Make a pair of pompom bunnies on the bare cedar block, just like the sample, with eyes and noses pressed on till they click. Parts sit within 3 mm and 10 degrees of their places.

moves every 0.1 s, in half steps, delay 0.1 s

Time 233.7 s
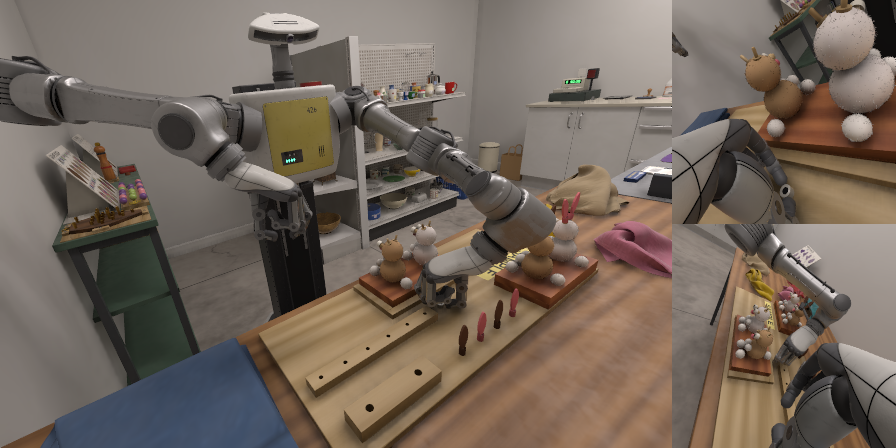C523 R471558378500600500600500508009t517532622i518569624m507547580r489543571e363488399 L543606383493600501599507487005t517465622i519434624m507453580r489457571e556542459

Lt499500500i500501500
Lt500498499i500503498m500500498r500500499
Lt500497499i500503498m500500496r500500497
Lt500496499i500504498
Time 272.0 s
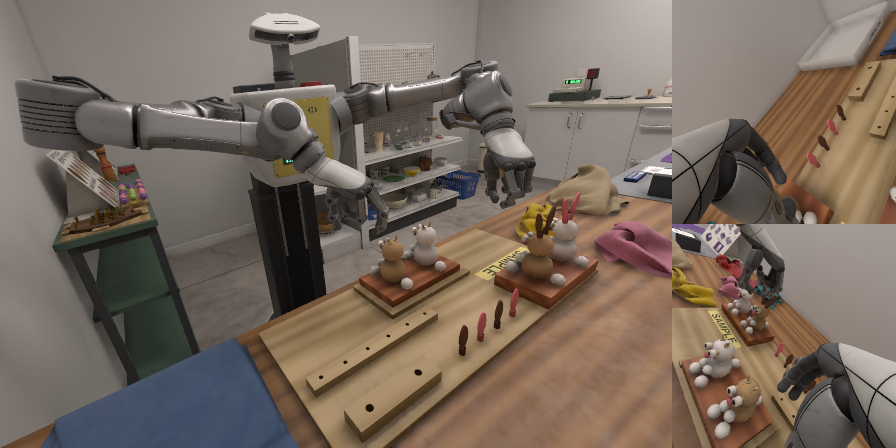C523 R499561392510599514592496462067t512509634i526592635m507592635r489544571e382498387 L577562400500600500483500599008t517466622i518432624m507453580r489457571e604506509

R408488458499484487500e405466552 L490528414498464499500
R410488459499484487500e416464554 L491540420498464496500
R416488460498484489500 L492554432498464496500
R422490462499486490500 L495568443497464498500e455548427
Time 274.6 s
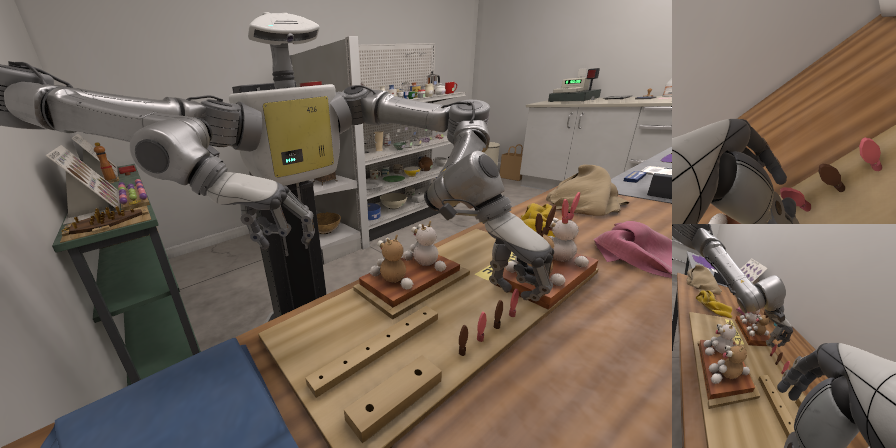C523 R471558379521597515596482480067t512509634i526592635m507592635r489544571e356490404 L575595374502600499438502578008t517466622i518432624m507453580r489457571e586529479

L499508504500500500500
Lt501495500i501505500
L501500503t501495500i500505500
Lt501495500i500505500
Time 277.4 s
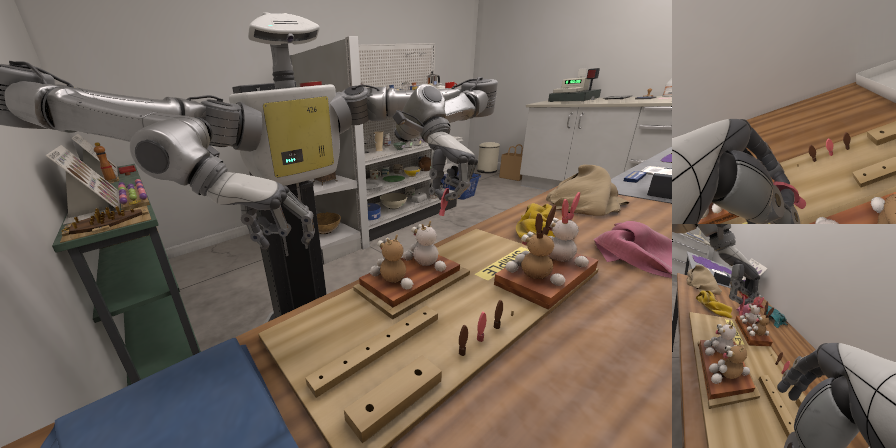C523 R471558379522597515596482480067t512509634i526592635m507592635r489544571e356489404 L551561417477594475436505577000t518457622i519441624m507452570r489455562e606519518

L491516513
L495506504501500503500
L498502503
hold
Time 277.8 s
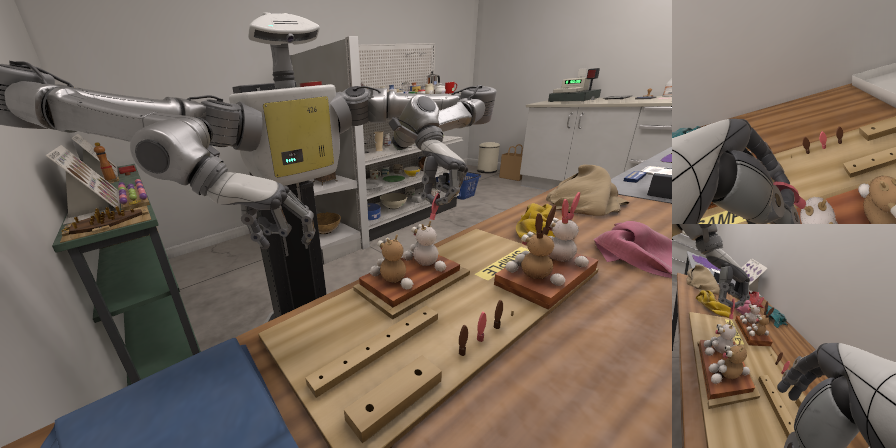C523 R471558378521597515596482480067t512509634i526592635m507592635r489544571e356489404 L549564419474593473436504577000t518457622i519441624m507452570r489455562e606521519

hold
hold
L499498502500502500500
L499500502
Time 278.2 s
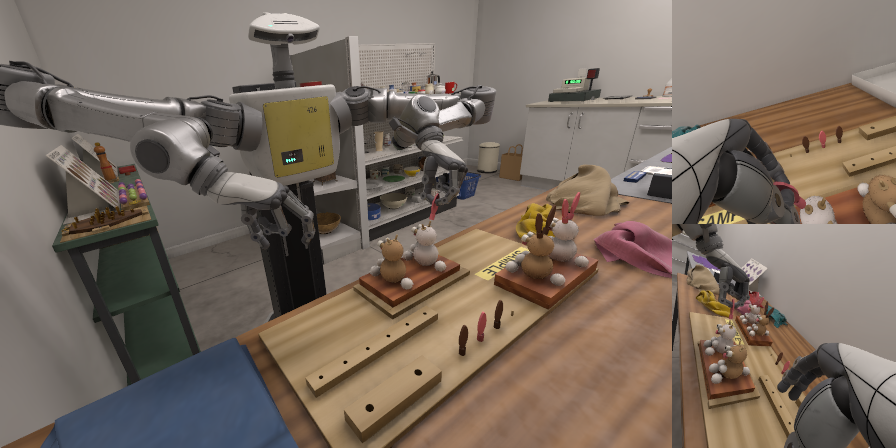C523 R471558379521597515596482480067t512509634i526592635m507592635r489544571e356489404 L549564419474593474436504577000t518457622i519441624m507452570r489455562e606521519

L499500502502502501500
L499502502
L499502502501502503500
L499504502
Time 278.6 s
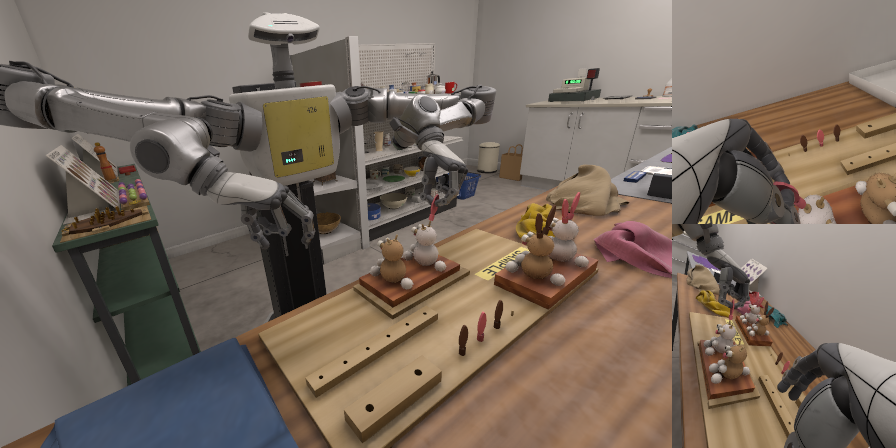C523 R471558379521597515596482480067t512509634i526592635m507592635r489544571e356489404 L549565419473593475437503578000t518457622i519441624m507452570r489455562e606521519

L499506502500502500500
L497506501
L497504501
hold
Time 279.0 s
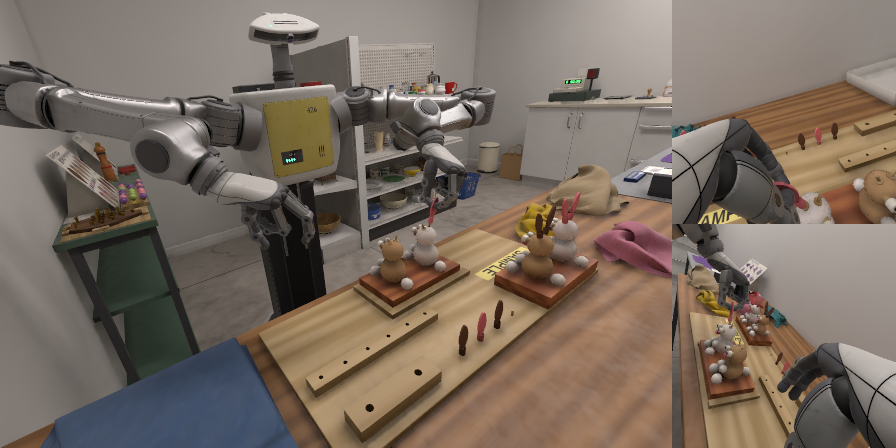C523 R471558379521597515596482480067t512509634i526592635m507592635r489544571e356489404 L549566419472593475438502578000t518457622i519441624m507452570r489455562e606522519

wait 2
L501500503501500498500
L499502502
L497502501502500497500
L497504501
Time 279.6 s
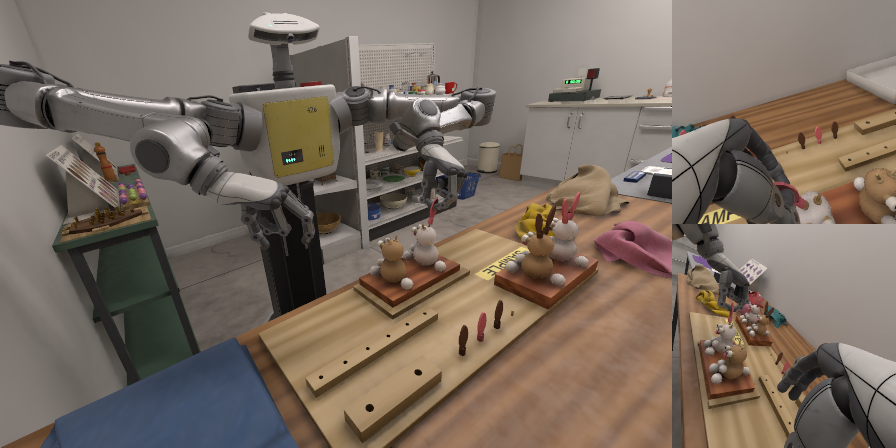C523 R471558379521597515596482480067t512509634i526592635m507592635r489544571e356489404 L549567419473593476438502578000t518457622i519441624m507452570r489455562e606523518

hold
L499502502t500497499i500503499r500499500
Lt500499500i500501500
Lt500501500i500500499r500501500
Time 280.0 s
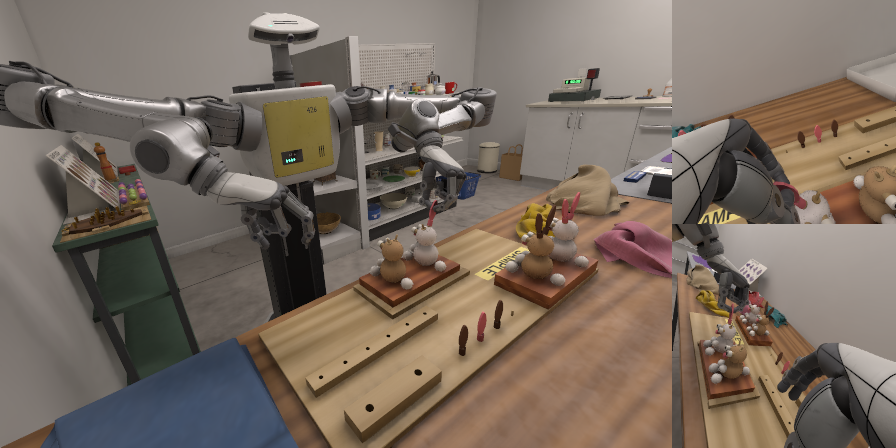C523 R471558379521597515596482480067t512509634i526592635m507592635r489544571e356489404 L548568419474594477438502578000t518457622i519441624m507452570r489455562e606523517

Li500499500r500501500
Lt500501500
Lt500501500i500499500
Lt500503500i500497500
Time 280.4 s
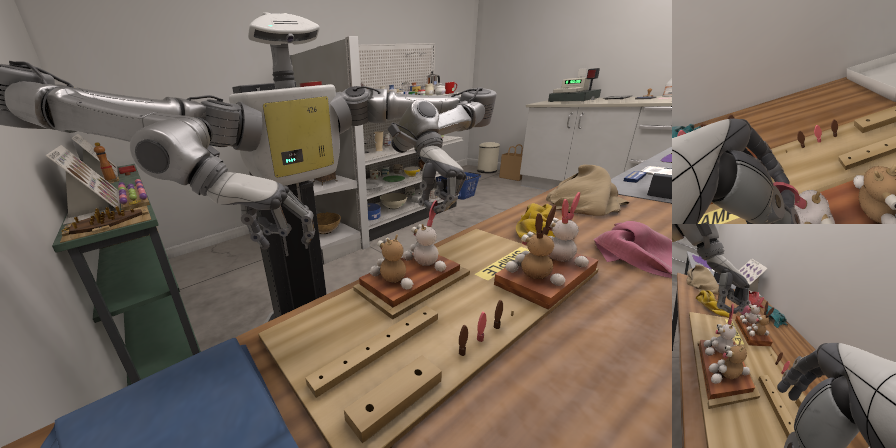C523 R471558379521597515596482480067t512509634i526592635m507592635r489544571e356489404 L548568419474594477438502578000t518458623i519439624m507452570r489456562e606523517

Lt499507500i499493500m500501503r500500503
Lm500500506r500501506
Li499497500m499500507r500501506
Lm499500506r500501505
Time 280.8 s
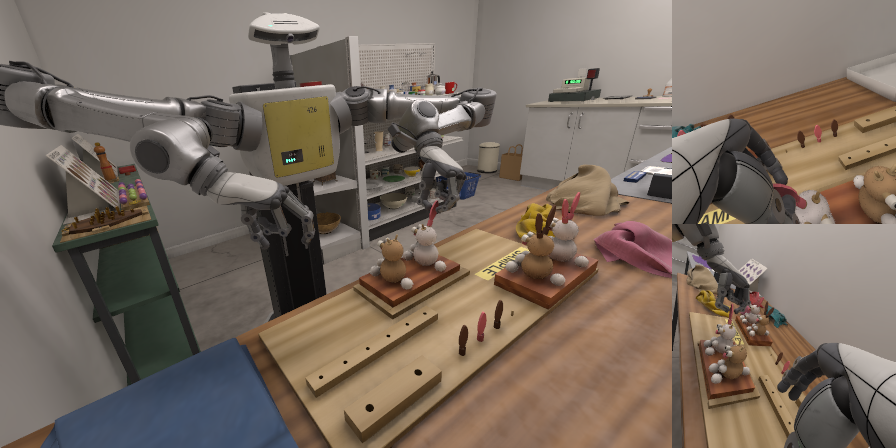C523 R471558379521597515596482480067t512509634i526592635m507592635r489544571e356489404 L548568419474594477438502578005t517464623i518433624m507453573r489456565e606523517

Lm500500502r500500503
Lm500500502r500500502
L502492504m500500502
L506482506t500501500i500499500r500500501
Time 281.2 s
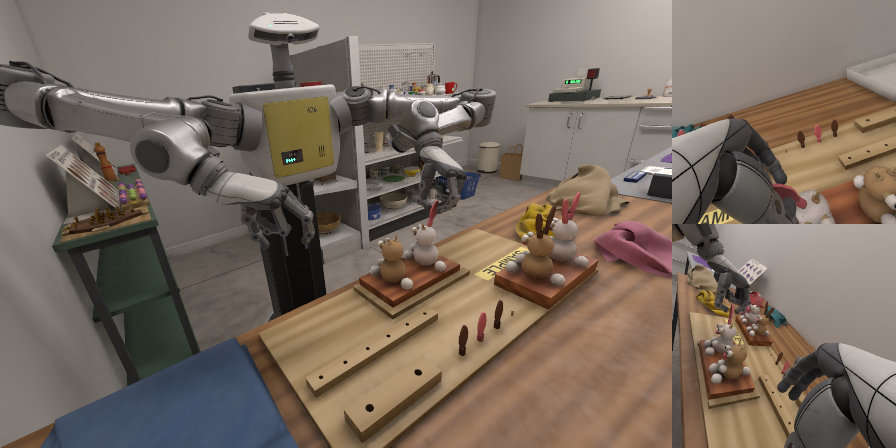C523 R471558379521597515596482480067t512509634i526592635m507592635r489544571e356489404 L548567419474594477438502578007t517466623i518432624m507453578r489457571e606523517

L511468509
Re505500496 L514460507501500498500e503462509
L518456491502500497500i500501500m500500501e501454496
L523456470506500494500e497460476
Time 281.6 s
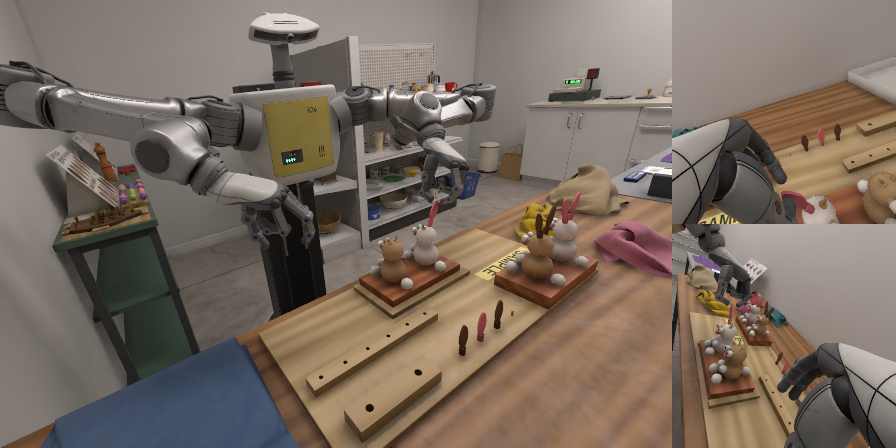C523 R471558379522597515596482480067t512509634i526592635m507592635r489544571e356489404 L551561419475594477438503578008t517466623i518431624m507453579r489457571e607515518

L530466441507502493500e485468454
L534474417508502491500
L535484405508502491500
L534490402507502490500
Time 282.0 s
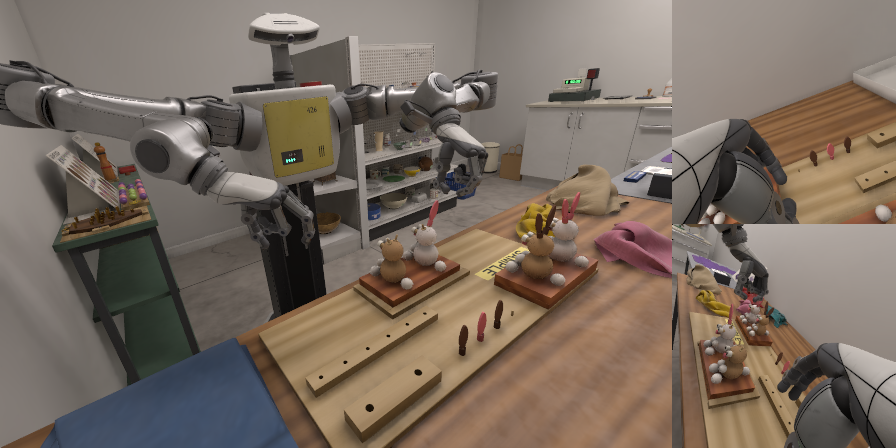C523 R471558379521597514596482480067t512509634i526592635m507592635r489544571e356489404 L557555408479596482439501579008t517466623i518432624m507454580r489457571e604510510

L532494401507500490500
L528496401508500488500e454488411
L520504402510502485500e446490408
L510512406510502485500e436496404
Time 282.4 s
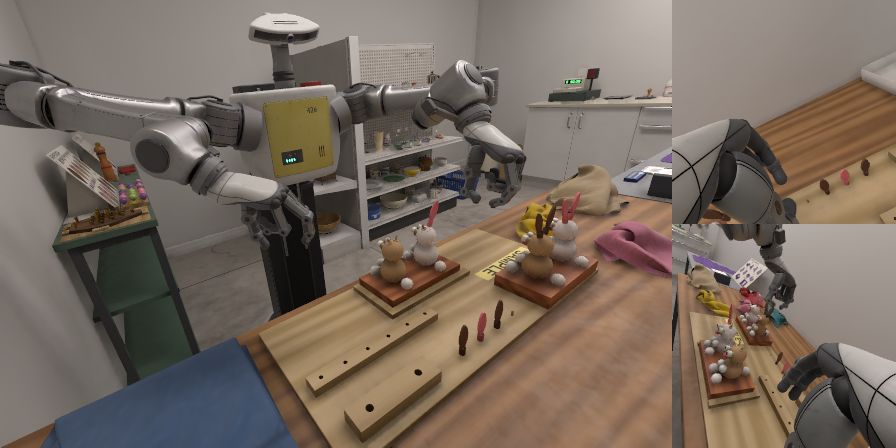C523 R471558379521597514596482480067t512509634i526592635m507592635r489544571e356489404 L564554384486599491440499580008t517466623i518432624m507454580r489457571e593507488

L501536423512502486500e439510418
L495560446509502487500e446528433
L494584469505500489500e461548454
L497598486503500492500e473556468
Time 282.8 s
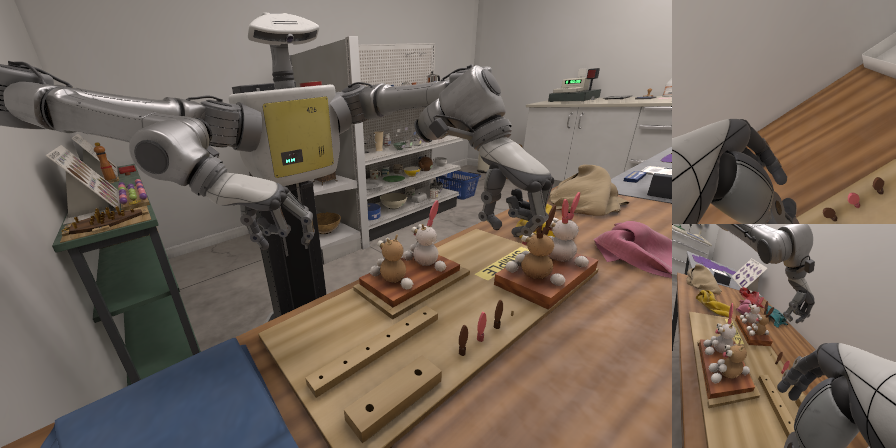C523 R471558378522597515596482480067t512509634i526592635m507592635r489544571e356489404 L565564369495600501442497581008t517466623i518432624m507454580r489457571e583511474

L498602496502500494500e481560482
L498594499501500496500e483556489
L497574501
L499548502501500498500
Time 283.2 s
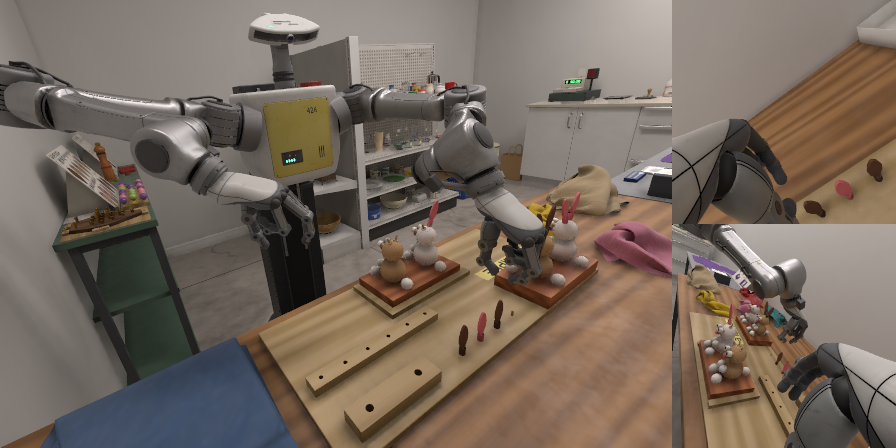C523 R471558378521597514596482480067t512509634i526592635m507592635r489544571e356489404 L564582367498600503442497581008t517466623i518432624m507454580r489457571e580520472

L499524504
hold
hold
hold
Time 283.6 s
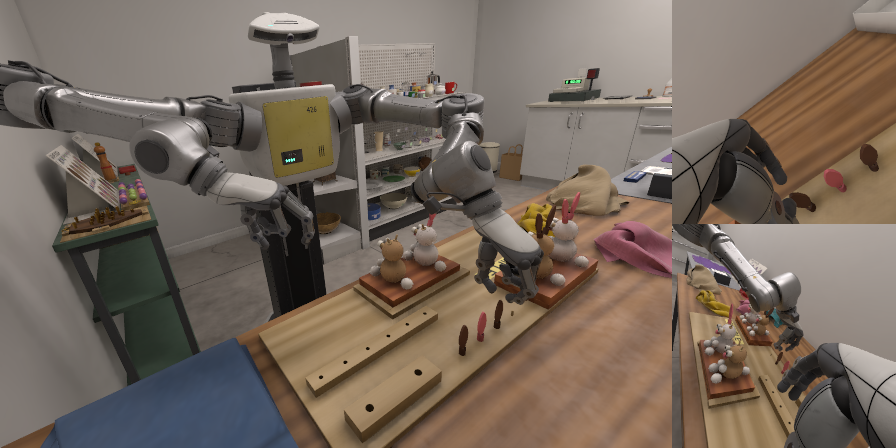C523 R471558378522597515596482480067t512509634i526592635m507592635r489544571e356489404 L564589367499600503442496581008t517466623i518432624m507454580r489457571e579524471

L501504503
L501510503
L501520503
L501526503
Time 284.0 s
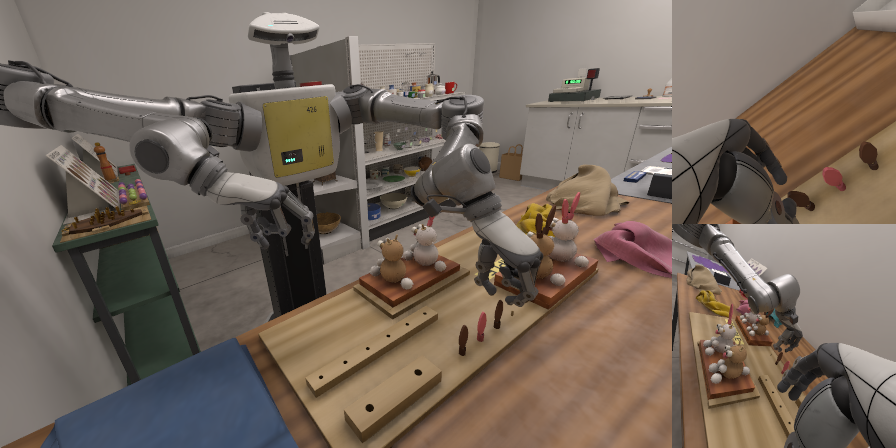C523 R471558378522597515596482480067t512509634i526592635m507592635r489544571e356489404 L564591367499600503442497581008t517466623i518432624m507454580r489457571e579526471

L499528502
L501524503t500497500i500503500
L501514503499500502500t501494500i501506500
L501506503
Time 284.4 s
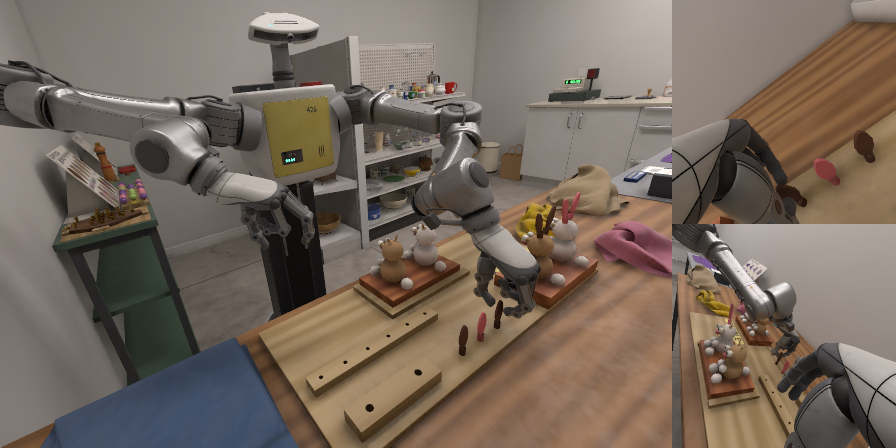C523 R471558378522597515596482480067t512509634i526592635m507592635r489544571e356489404 L564596367499600504442496581005t517465623i518434624m507454580r489457571e578529471

L501502503t501494500i501506500
Lt501494500i500506500
Lt501494500i500506500
Lt500498499i500502498
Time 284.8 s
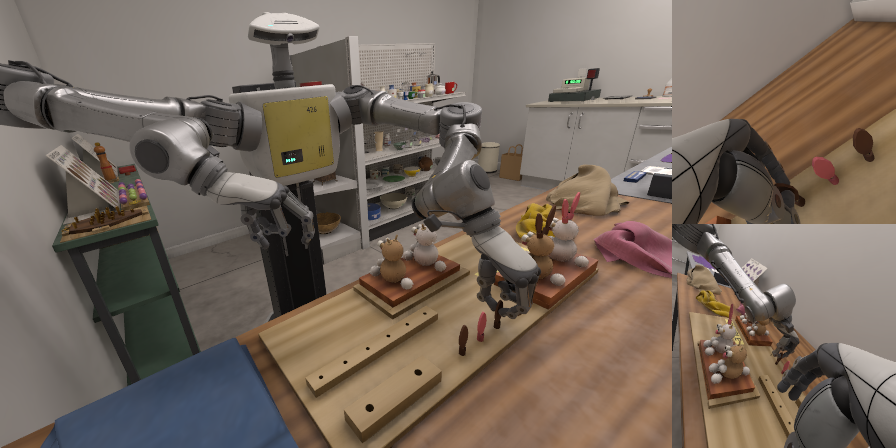C523 R471558378522597515596482480067t512509634i526592635m507592635r489544571e356489404 L564597367498600503442496581000t518458623i519440625m507454580r489457571e578529471

Lt500496497i501505496m500499498r500500498
Lt500495497m500500496r500500497
L501494503t500495498i501505498r500500497
L501486503t500495499m500500497r500500497
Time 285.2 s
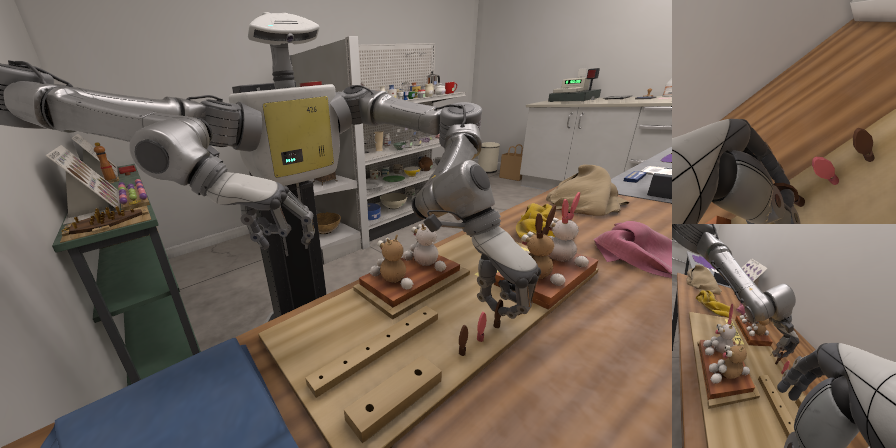C523 R471558378522597515596482480067t512509634i526592635m507592635r489544571e356489404 L564597367498600503442496581000t518457622i519441623m507453577r489457569e578529471

L501474503t500495499m500500497r500500497
L499464504m500500497r500500497e500476493
L498446506t500495498m500500497r500500497
L497428508499500502500t500495498m500500497r500499497
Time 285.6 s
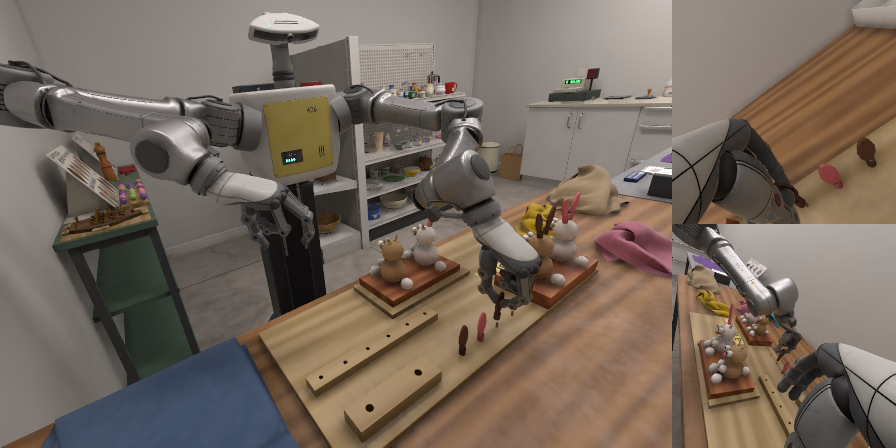C523 R471558378522597515596482480067t512509634i526592635m507592635r489544571e356489404 L564591367498600503442496581000t518457622i519441624m507453573r489457565e578526471

L494412508498500503500
L494404513498498503500t500495498m500499498r500499499e510450507
Re506506494 L487402520495498504500t500495498r500498499e516446513
L479410527494500506500e520452521
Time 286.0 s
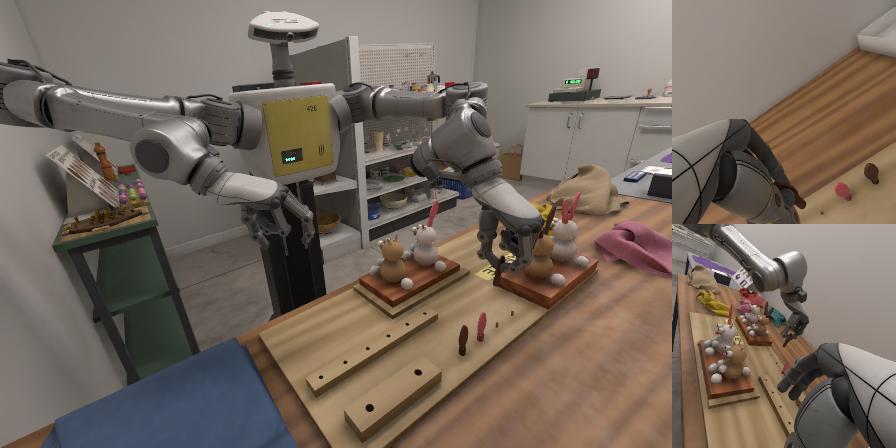C523 R471558378522597515596482480067t512509634i526592635m507592635r489544571e356489404 L562570369496600500441498581000t518457622i519441624m507452570r489455562e583514474

L467430543492500509500
L455444556491498511500
L444470569489498512500
L437488576488498511500
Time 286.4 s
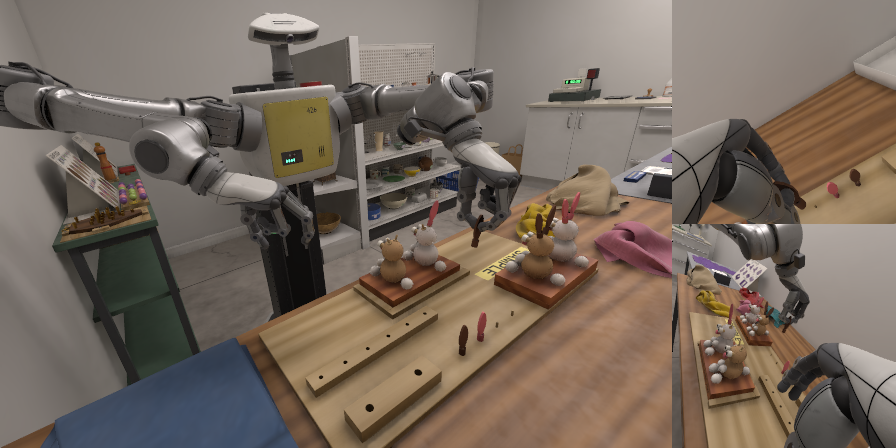C523 R471558379522597515596482480067t512509634i526592635m507592635r489544571e356490404 L554559378490599493440500580000t518457622i519441624m507452570r489454562e588509480

L433498578487498513500e528514538
Re506500494 L432504580488500514500
L433508578488500514500
L437512573487498516500
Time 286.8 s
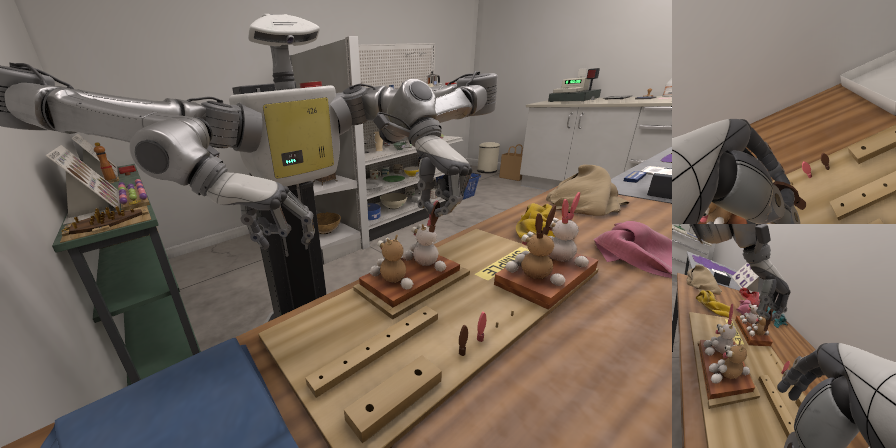C523 R471558378522597515596482480067t512509634i526592635m507592635r489544571e356490404 L540558394482597483439503579000t518457622i519441624m507452570r489454562e594512488

L446524563488498514500
L459526547491500511500
L475522527494500508500
L488516511t500496499
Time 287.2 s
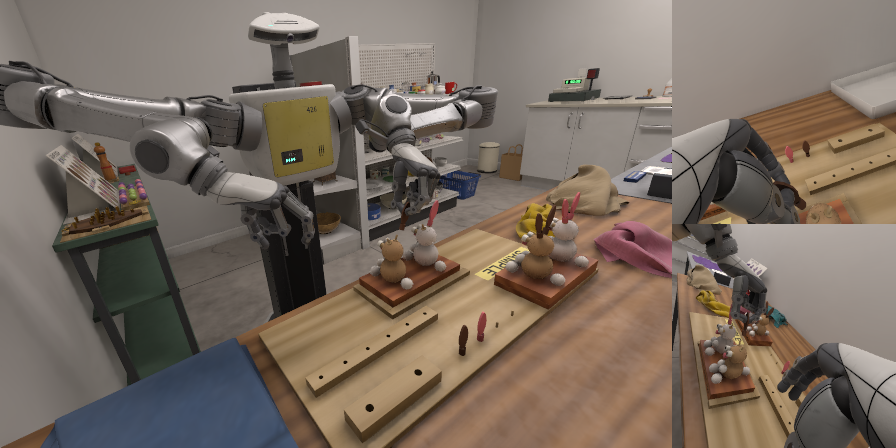C523 R471558379522597515596482480067t512509634i526592635m507592635r489544571e356489404 L529562405475593474438505578000t518457622i519441624m507452570r489454562e596521493

L495508504
hold
hold
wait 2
L501500503
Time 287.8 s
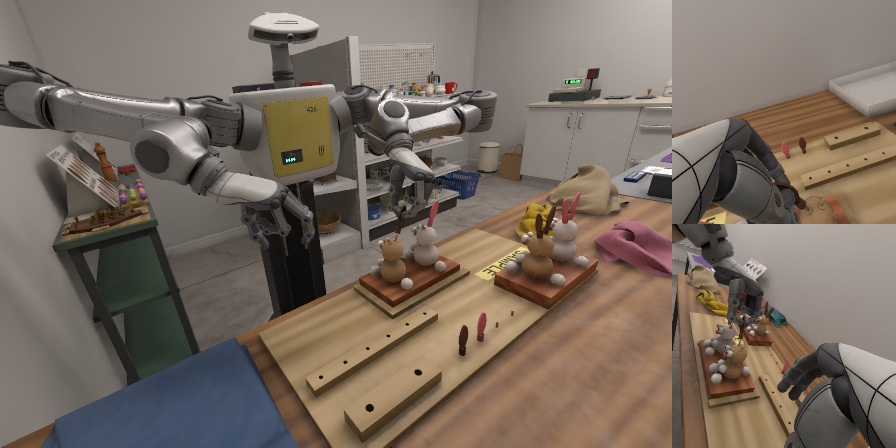C523 R471558379522597515596482480067t512509634i526592635m507592635r489544571e356489404 L528564405474593474438504578000t518457622i519441624m507452570r489454562e596523493

hold
L499500502501502503500t500495498
L499502502t500495498
L499504502t500496498
L499506502t500496498
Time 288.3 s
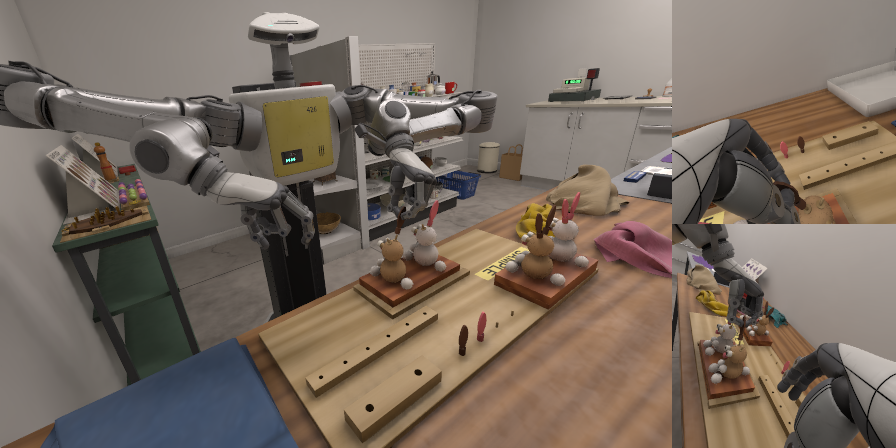C523 R471558378522597515596482480067t512509634i526592635m507592635r489544571e356489404 L528565405472593475439503579000t518457622i519441624m507452570r489454562e596524493

L499506502t500496498
L499504502t500495499
L499502502t500495499
Lt500495499
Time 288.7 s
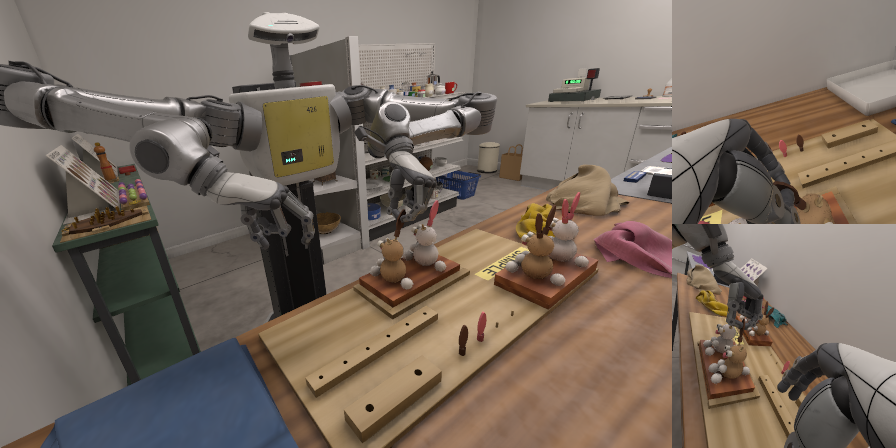C523 R471558378522597515596482480067t512509634i526592635m507592635r489544571e356489404 L528566404472593475439503579000t518457622i519441624m507452570r489454562e596525493

Lt500496498
Lt500496498i501506497
Lt500496498
Lt500495499
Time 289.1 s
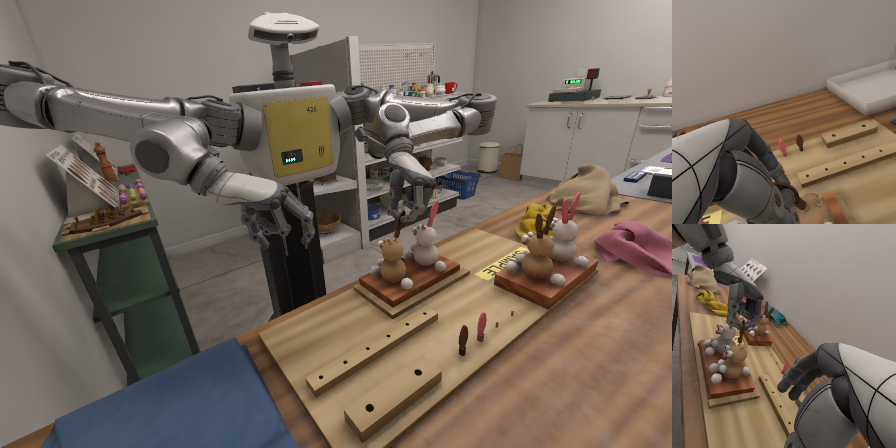C523 R471558378522597515596482480067t512509634i526592635m507592635r489544571e356489404 L527566404472593475439503579000t518457622i519441624m507452570r489454562e596525493

L499500502501500498500t500495499
L499502502501500496500t500495499
L498504503t500495498
L498504503499500497500t500495498
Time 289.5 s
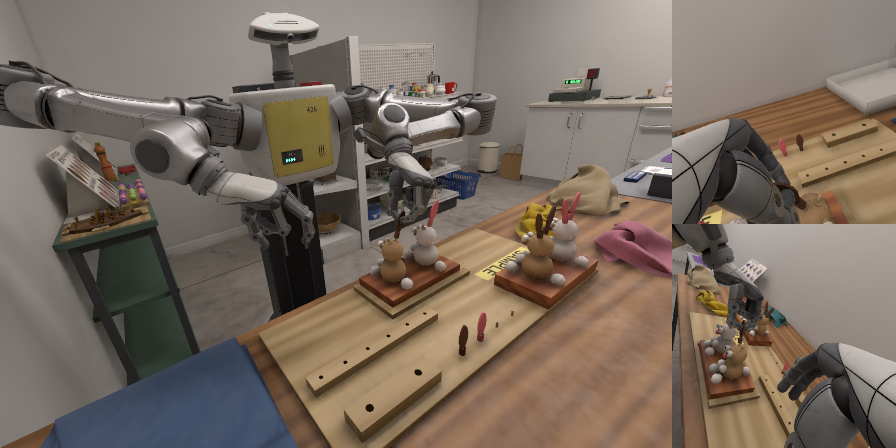C523 R471558378522597515596482480067t512509634i526592635m507592635r489544571e356489404 L527567404474593475439504579000t518457622i519441624m507452570r489454562e596525492

L499504502499500497500t500495498
L499502502t500496499i501504498
Lt500499500i500501500
Lt500501500i500499500
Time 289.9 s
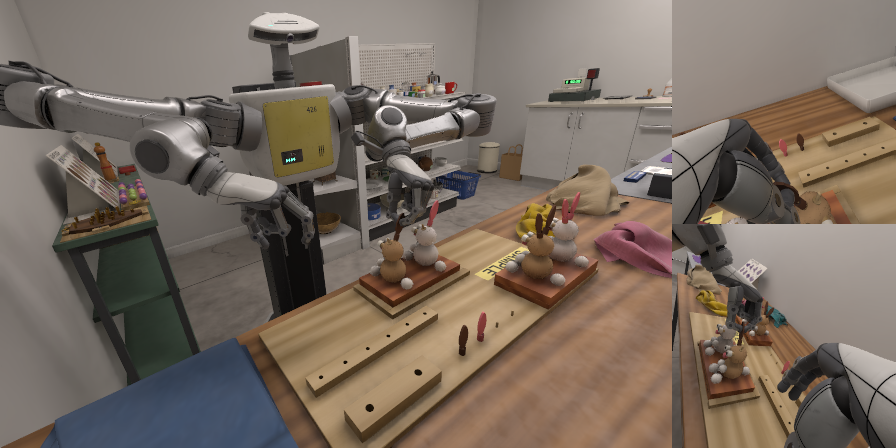C523 R471558378522597515596482480067t512509634i526592635m507592635r489544571e356489404 L527568404475594475439505579000t518457622i519441624m507452570r489454562e595526492

hold
Lt500501500
Lt500501500i500499500
Lt499503500i499497500
Lt499507500i499493500m500501503r500501503
